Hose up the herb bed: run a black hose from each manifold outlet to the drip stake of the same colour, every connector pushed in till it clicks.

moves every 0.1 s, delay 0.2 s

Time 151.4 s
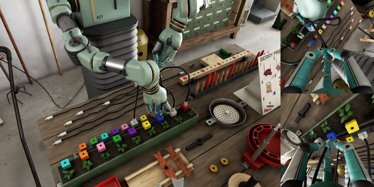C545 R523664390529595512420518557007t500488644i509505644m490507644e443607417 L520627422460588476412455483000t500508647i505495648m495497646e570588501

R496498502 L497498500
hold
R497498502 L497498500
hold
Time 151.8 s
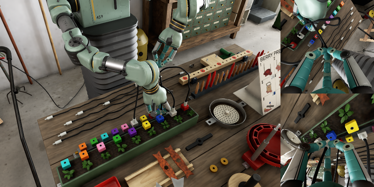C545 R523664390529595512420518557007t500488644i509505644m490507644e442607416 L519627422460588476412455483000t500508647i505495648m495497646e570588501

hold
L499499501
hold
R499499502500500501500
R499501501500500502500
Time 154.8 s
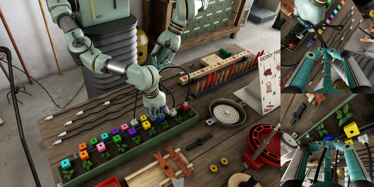C545 R522670390528595511420517557007t500488644i509505643m489506644e445610419 L519630422460588476412456483000t500508647i505495648m495497646e570590500

hold
hold
hold
hold
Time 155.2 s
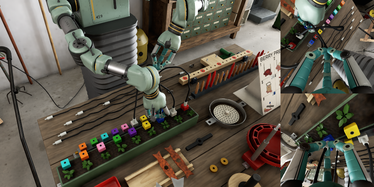C545 R522672390527596511420516557007t500488644i508505643m489507644e445610419 L519630422460588476412456483000t500508647i505495648m495497646e570590500

L502499500
hold
hold
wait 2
R499510503
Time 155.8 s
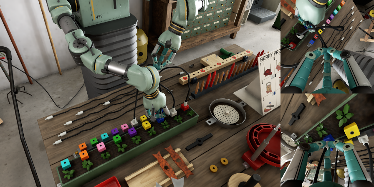C545 R522672390527596511420516557007t500488644i508505643m489507644e445610419 L519630422460588476412456483000t500508647i505495648m495497646e570590500

R499508503
R499504502
R499501502
R499498502
R499497502
R499497502
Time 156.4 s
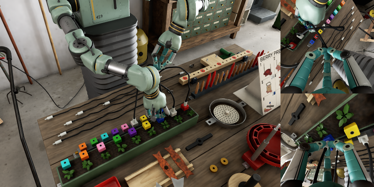C545 R522671390527596511419516557007t500488644i509505644m489507644e445610419 L519630422460588476412456483000t500508647i505495648m495497646e570590500

hold
hold
Rt500514492i483490488m518489488
Rt500501500i499500500m501500500
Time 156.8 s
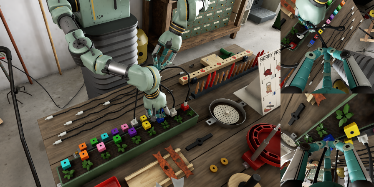C545 R522671390526596511419515557007t500488645i509505644m490507644e445609418 L519630422460588476412455483000t500508647i505495648m495497646e570590501

Rt500499500i501501500m499501500
Rt500498500i502501500m498501500
Rt500497499i502501499m498501499
Rt500493500i507504500m494503500
Rt500492501i510505501m493503501
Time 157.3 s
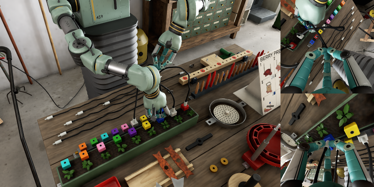C545 R523671390527596512419515557013t500485645i511507645m487509645e445609418 L519630422460588476412456483000t500508647i505495648m495497646e570590501

Ri508504502m494502502 L499499501
Rt500497501
Rt500498501
R498495501e506501503
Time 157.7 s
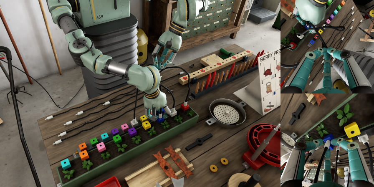C545 R523671390527596512419515557030t500477646i520511646m480512646e445609418 L519630422460588476412455483000t500508647i505495648m495497646e570590501

R497490501m499500500e503500502
R493482499t500497500i502502501m497502500
R486473496
R476466492501501501500
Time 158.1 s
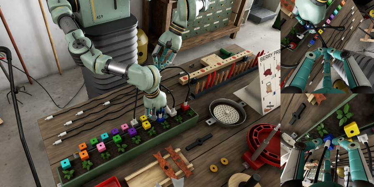C545 R522669390527596512419515557032t500475647i521512646m479512646e444609418 L520630422460588476412455483000t500508647i505495648m495497646e570590501

R466463487502502501500i501500500
R456465484i501500500 L498498501501499500500
R447469480503502501500 L497498500502496501500
R441474478503502502500 L496498500504491502500
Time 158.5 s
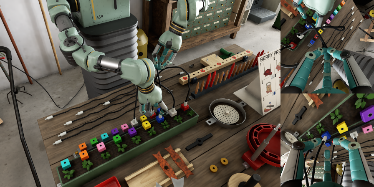C545 R514659386526596512420514559037t500473647i522513647m477513646e436604413 L520630422460588476412455483000t500508647i505495648m495497646e570590501

R436478476503503502500 L495498498506486504500
R435482479503503502500 L494498498508481505500
R436483486503503502500 L494497497509478506500
R441485503504503503500 L494497498510477506500
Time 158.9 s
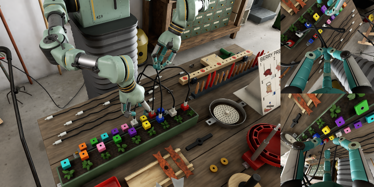C545 R495652379525596514422511561037t500473647i523513647m477513646e420600408 L518630421460588476416454470000t500508647i505495648m495497646e569590500

R448486525504503503500 L494497498510477506500
R455486545504504503500 L494497498510477506500
R460487558504504503500 L493497498510477506500
R463489563505504504500e453510504 L493497498510477507500
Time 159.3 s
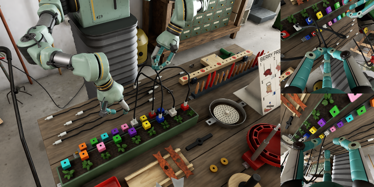C545 R478648383523596517424507564037t500473647i523513647m477513646e402598406 L517629420460588475430454446000t500507647i505495648m495497646e568590498

R466495566506504504500e461512505 L493498498511477507500
R470502566506504504500 L494498498511477507500
R475511567506505504500 L494498498511478506500e493506491
R478517568507506505500 L494497498510478506500
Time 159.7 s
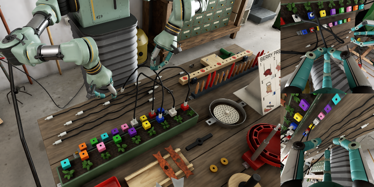C545 R468645400521596520426502567037t500473647i523513647m477513646e390600407 L515629419460588476447456428000t500507647i505495648m495497646e567591497

R480521569507506505500 L494497498509479506500
R482520563507505505500 L496497498508481505500
R485517553505504503500 L497498499506486504500
R490512538504503502500
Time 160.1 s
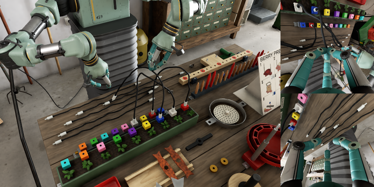C545 R461651420517595525431494572037t500473647i523513647m477513646e382606409 L513629418460588476468462413000t500507647i505495648m495497646e566592495

R494506522
R498502510
hold
hold
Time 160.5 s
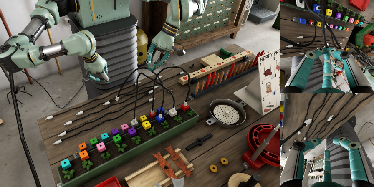C545 R457655432516594529433489574037t500473647i523513647m477513646e379611411 L512628418460588476478465409000t500507647i505495648m495497646e565592494

hold
hold
hold
R502499501 L500498503
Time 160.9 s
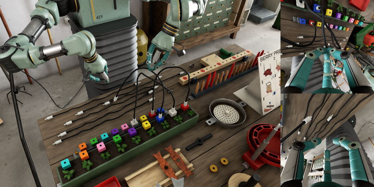C545 R457655432516594529433489574037t500473647i523513647m477513646e379612411 L512629418460588476478465409000t500507647i505495648m495497646e565592494

hold
L500498503500499500500
hold
hold
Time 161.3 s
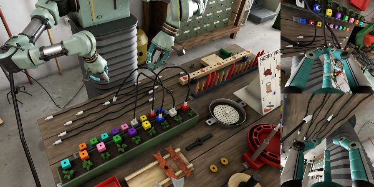C545 R458655432516594529433489573037t500473647i523513647m477513646e379612411 L512628418460588476478465409000t500507647i505495648m495497646e565592494

hold
hold
hold
hold
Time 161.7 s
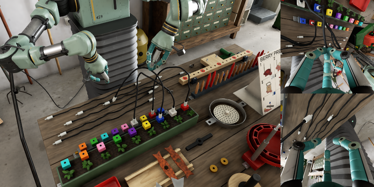C545 R458655432516594529433489573037t500473647i523513647m477513646e379612411 L512628418460588476478465409000t500507647i505495648m495497646e565592494

R503499498498503501500
R507499493495505502500
R513500485491510503500
R518500478488513503500
R521501474486516504500 L500499501
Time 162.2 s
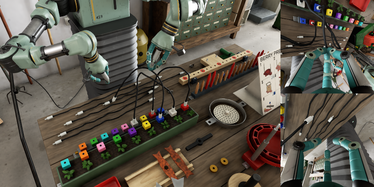C545 R459655431516595526435490576037t500473647i523513647m477513646e380611411 L512628418460588476478465409000t500507647i505495648m495497646e565592494

R522502473485516504500
R522506475486515504500
R520511480488512503500
R515515487492508502500
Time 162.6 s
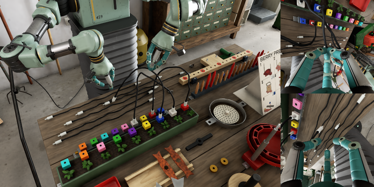C545 R466656421514599508450501587037t500473647i523513647m477513646e388609408 L512628418460588476478465409000t500507647i505495648m495497646e565592494

R510516493495505501500
R505512498
hold
R501501501
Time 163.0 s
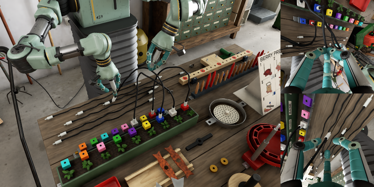C545 R470661417513599500457506590037t500473647i523513647m477514646e393610408 L512628418460588476478465409000t500507647i505495648m495497646e565592494

hold
hold
R501504501
R501511500499499500500
R502520500499499501500
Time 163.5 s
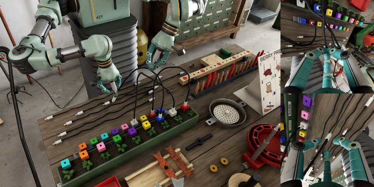C545 R470662417513599499457506590037t500473647i523513647m477514646e393611408 L512628418460588476478465409000t500507647i505495648m495497646e565592494

R502526499
R502525500499499501500
R502519500
R501511501
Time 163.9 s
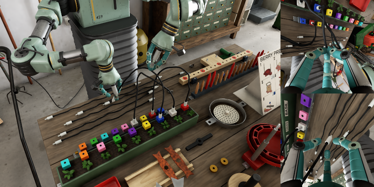C545 R471669417512599499456506590037t500473647i523513647m477514646e394615409 L512628418460588476478465409000t500507647i505495648m495497646e565592494

hold
hold
R500499501t500504500i496498500m503498500
Rt500512500i490494500m510494500
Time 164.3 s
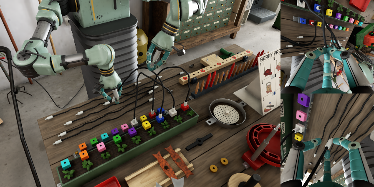C545 R471672416512599498456507590037t500473647i523513647m477514646e394616409 L512628418460588476478465409000t500507647i505495648m495497646e565592494

hold
Rt500508497i489494495m510494496
Rt500502500i497498500m502499500
Rt500505498i493496497m506496497
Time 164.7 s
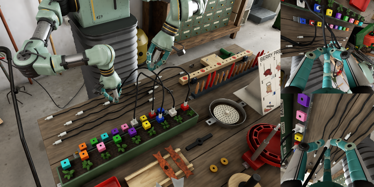C545 R471672416512599498456507590014t500485646i513508646m487508646e394616409 L512628418460588476478465409000t500507647i505495648m495497646e565592494

Rt500513494i485492492m514492492
Rt500520489i476486482m524486483
Rt500522487i474485479m527484480
Rt500525483i470482473m531482473
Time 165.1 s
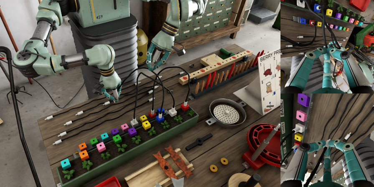C545 R471672416512599498456507590009t500487645i509506645m489507645e394616409 L512628418460588476478465409000t500507647i505495648m495497646e565592494

Rt500526482m531481472
Ri470482472
hold
hold
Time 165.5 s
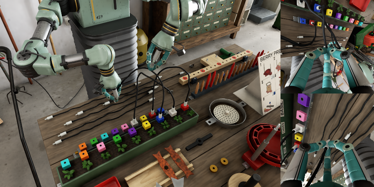C545 R471672416512599498456507590007t500488645i509506644m489507644e394616409 L512628418460588476478465409000t500507647i505495648m495497646e565592494

Lt500476483i472518473m527516476
Lt500493493i489508488m510506490
Lt500514498i512495497m488493498
Lt500520500i520490500m480488501
Lt500522501i521488502m478487502
Lt500511501i513492502m487493502
Lt500505500i504497500m496498500
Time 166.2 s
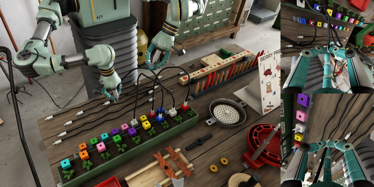C545 R471672416512599498456507590007t500488644i509506644m489507644e394616409 L512628418460588476478465409025t500523646i517490646m483490645e565592494

hold
Lm501500500
hold
Lt500499500
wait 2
Lt500499500
Rm531479472 L500497502
L502493503t500499500
R502498502500502500500 L505486505
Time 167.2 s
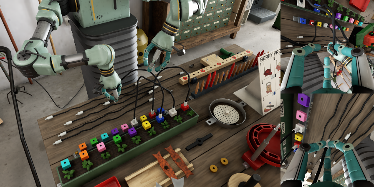C545 R471672416512599498456507590007t500488644i509506644m489507644e394616409 L512628418460588476478465409041t500529646i525486646m475485646e565592494

R506498503499504499500 L509478507
R515497505499508498500 L516473511
R524496507498512497500 L524472516
R532495510498516496500 L535475522
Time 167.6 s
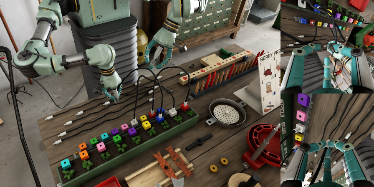C545 R473672417513599497459508591007t500488645i509505644m489507644e396617409 L514623419460588476478465409041t500529646i525486646m475485646e567589496

R536495511498519496500 L546481529
R538495512498520496500 L554486534500501500500
R538495512497520496500e538502503 L556490537500503499500
R538495512497520495500e539497503 L549492536499507498500
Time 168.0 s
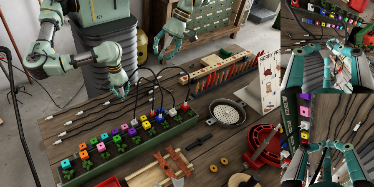C545 R483671419516598493477511597007t500488645i509505644m489507644e405619410 L527617427460588476478465409041t500529646i525486646m475485646e573585505

R538494511497520495500e540492503 L537495533499512496500
R538495511497520495500e539490503 L524497530499518494500
R537495511497519495500e542488505 L516500527498521493500
R537495511497519495500e541487506 L512500526498523492500
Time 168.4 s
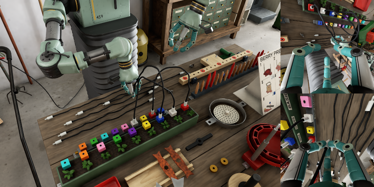C545 R494670422518598487496514599007t500488645i509505644m489507644e414618411 L540615436460589478471465411041t500529646i525486646m475485646e578583514

R537494510497519495500e541487508 L510500526498524492500
R537495509498519495500e542487510 L510500526498525492500
R537496507498518495500e540486511 L510500526498525492500
R536498498498515496500e537485511 L510500526498524492500
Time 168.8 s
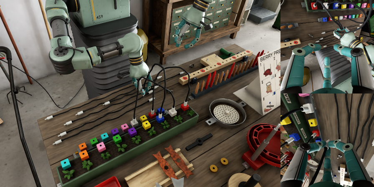C545 R508669426519596479520517597007t500488645i509505644m489507644e430613413 L545616445464592486444467424041t500529646i525486646m475485646e580580521

R535501486499510497500e531486510 L510500526498524492500
R533505475499506498500e526492510 L509500526498524492500
R530508469 L509501526498525493500
R525512471i470483473m530478472 L509500526498525493500
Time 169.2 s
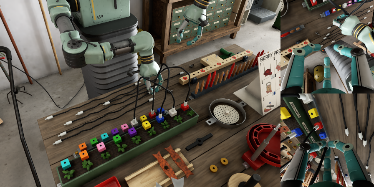C545 R519669423519595475533517593007t500488645i509505644m489507644e440609416 L549616454469595493424470442041t500529646i525486646m475485646e581577525

R517517479i469482471m532481472 L509501526498524493500
R509520488500500500500 L510500526497524492500
R503519495 L510500526497524492500
R500515498e504507504 L510500526497524492500
